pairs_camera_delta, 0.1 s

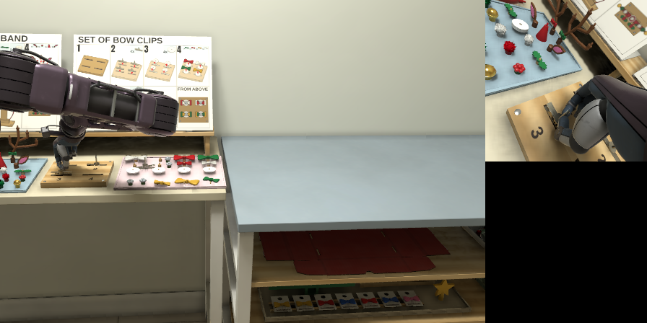R -494 21 1337, -8 96 28, -58 -27 76, 0, tips 15 31 90, 16 44 92, 6 36 60, -8 34 53, -18 33 48. Base. Camera 578, 3 -92 -38

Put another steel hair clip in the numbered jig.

position x=-1 y=+1 z=+1 rotation rx=+0.0 ry=+0.1 rz=+0.1 thumb thumb_x=-1 thumb_y=+2 thumb_z=-1 index index_x=+0 index_y=-1 index_z=+0 middle middle_x=+0 middle_y=+0 middle_z=+0 ring ring_x=+0 ring_y=+0 ring_z=+0 little little_x=+0 little_y=+0 little_z=+0 | base forward=+0 left=+0 turn_left=+0.0
